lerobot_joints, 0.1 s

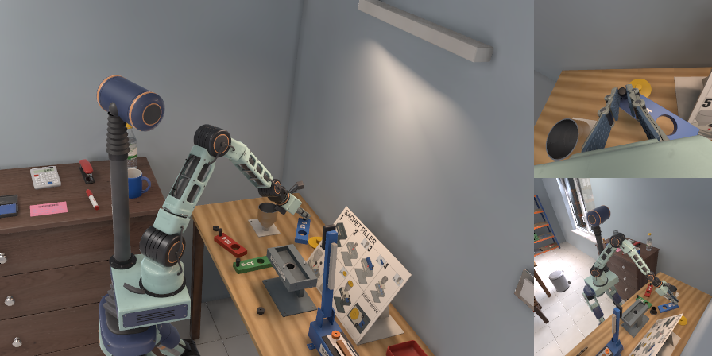R joints -38 32 -15 108 -22 -8 -149, 646 280 936, 69 28 -67, 36 -93 -2, 16. Torso joints 302. Base. Camera -209 -1370 2099, 33 81 -48, 94 -33 9
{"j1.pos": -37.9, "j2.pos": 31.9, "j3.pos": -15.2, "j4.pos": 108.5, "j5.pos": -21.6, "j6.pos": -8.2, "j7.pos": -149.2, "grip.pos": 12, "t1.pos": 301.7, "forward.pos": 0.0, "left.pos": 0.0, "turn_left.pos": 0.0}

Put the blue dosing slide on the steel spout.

{"j1.pos": -54.0, "j2.pos": 33.1, "j3.pos": -32.9, "j4.pos": 107.2, "j5.pos": -10.5, "j6.pos": -2.0, "j7.pos": -145.8, "grip.pos": 0, "t1.pos": 301.7, "forward.pos": 0.0, "left.pos": 0.0, "turn_left.pos": 0.0}
